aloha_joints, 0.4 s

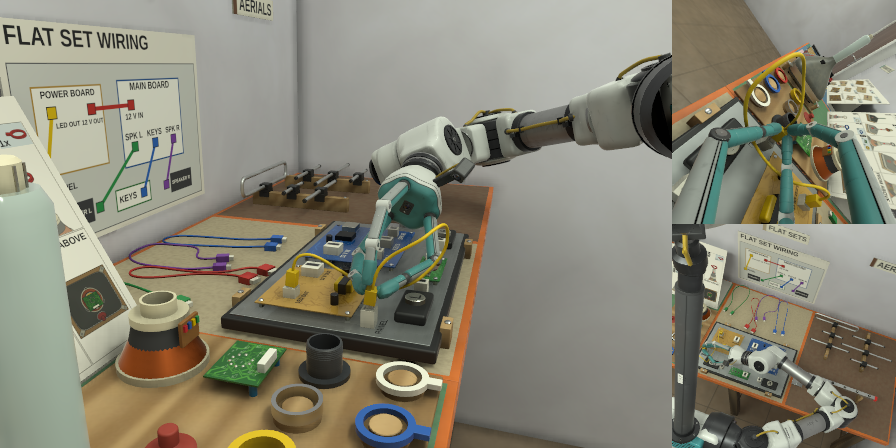R joints 88 49 -82 125 -80 27 -144, 460 143 811, 4 92 -38, 91 12 40, 8, tips 0 -10 200, 7 8 200, -7 9 201. Torso joints 115. Base. Camera 321 669 1042, 32 -90 -29, -94 -33 1
[1.540, 0.858, -1.432, 2.186, -1.404, 0.463, -2.520, 0.05, 0.000, -0.010, 0.200, 0.007, 0.008, 0.200, -0.007, 0.009, 0.201, 0.115, 0.000, 0.000, 0.000]

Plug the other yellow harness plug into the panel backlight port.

[1.524, 0.866, -1.432, 2.179, -1.396, 0.467, -2.546, 0.03, 0.000, 0.009, 0.193, 0.006, 0.003, 0.199, 0.004, -0.011, 0.194, 0.115, 0.000, 0.000, 0.000]
